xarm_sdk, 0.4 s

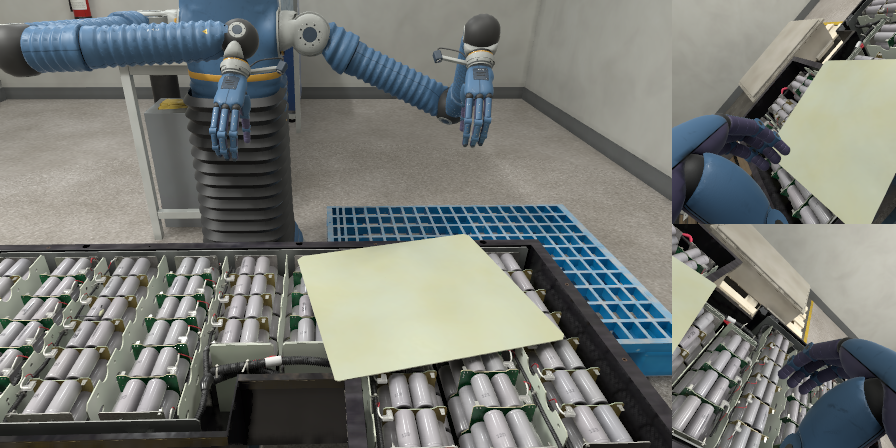R 647 100 889, 2 -2 -100, 99 -15 2, 102, tips 15 -17 141, 23 100 142, 6 100 142, -10 100 137. L 589 629 897, 1 -2 -100, -99 15 -2, 101, tips 15 17 141, 23 -100 142, 6 -100 142, -10 -100 137. Camera 1668 283 1254, -87 3 -49, 3 100 1
right.set_servo_cartesian([647.1, 100.0, 889.1, 178.8, 0.8, 81.1])
right.set_gripper_position(743)
right.move_thumb(15.3, -16.7, 141.2)
right.move_index(23.0, 99.9, 142.2)
right.move_middle(6.0, 99.9, 142.1)
right.move_ring(-10.5, 100.4, 137.4)
left.set_servo_cartesian([588.7, 628.7, 896.6, -179.0, -1.0, -98.6])
left.set_gripper_position(741)
left.move_thumb(15.3, 16.6, 141.2)
left.move_index(23.0, -99.6, 142.1)
left.move_middle(5.9, -99.8, 142.0)
left.move_ring(-10.5, -100.4, 137.4)

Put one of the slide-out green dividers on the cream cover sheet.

right.set_servo_cartesian([698.4, 51.5, 840.9, 175.6, 2.7, 63.5])
right.set_gripper_position(510)
right.move_thumb(15.3, 0.0, 142.3)
right.move_index(22.9, 82.1, 142.2)
right.move_middle(6.0, 82.4, 142.1)
right.move_ring(-10.4, 82.7, 137.4)
left.set_servo_cartesian([637.7, 544.7, 855.8, -176.5, -2.9, -115.8])
left.set_gripper_position(545)
left.move_thumb(15.3, 7.1, 141.4)
left.move_index(23.0, -82.0, 142.1)
left.move_middle(5.9, -82.2, 142.1)
left.move_ring(-10.5, -82.7, 137.4)
